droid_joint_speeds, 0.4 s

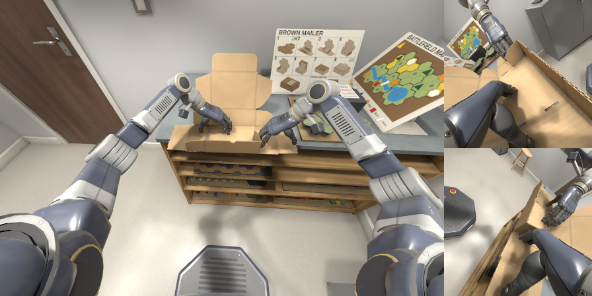R joints 39 69 -65 76 82 -92 -58, 525 -187 884, 3 -21 -98, 4 98 -21, 96, tips 15 -16 121, 21 108 123, 4 108 124, -13 110 120, -28 108 100. L joints 18 69 -58 49 88 -82 -67, 595 64 864, 1 -2 -100, -1 100 -2, 96, tips 15 13 122, 21 -105 124, 4 -107 123, -13 -110 120, -28 -107 100. Torso joints 511. Base. Head 3 51. Camera 107 4 1366, 62 4 -78, 6 -100 0

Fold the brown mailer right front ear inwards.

[-0.32, 0.09, -0.03, -0.21, 0.07, 0.01, 0.03, 0.00, 0.000, 0.000, 0.000, 0.002, 0.003, -0.002, 0.000, 0.002, -0.002, 0.000, 0.000, 0.000, 0.000, 0.000, 0.000, 0.00, 0.00, 0.00, 0.01, 0.00, 0.00, 0.01, 0.00, 0.000, 0.000, 0.000, 0.000, 0.000, 0.000, 0.000, 0.000, 0.000, 0.000, 0.000, 0.000, 0.000, 0.000, 0.000, 0.000, 0.000, 0.000, 0.000, 0.00, 0.00]
